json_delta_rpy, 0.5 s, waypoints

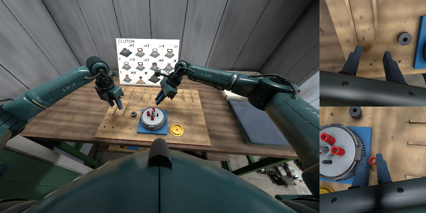R 516 9 84, -11 54 -83, 98 20 0, 15. L 468 220 96, 0 -1 -100, -41 -91 1, 42. Base. Head 0 49. Camera 108 0 500, 66 0 -75, 0 -100 0

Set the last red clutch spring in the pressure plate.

{"right": {"position": {"x": -78.9, "y": -1.7, "z": 54.4}, "rotation": {"roll": -0.4, "pitch": 0.7, "yaw": -16.0}, "grip": 0.09}, "left": {"position": {"x": -0.2, "y": -0.1, "z": 0.2}, "rotation": {"roll": 0.0, "pitch": 0.0, "yaw": -0.1}}, "base": {"forward": -0.1, "left": 0.0, "turn_left": 0.0}, "head": {"pan": 0.1, "tilt": 0.0}}
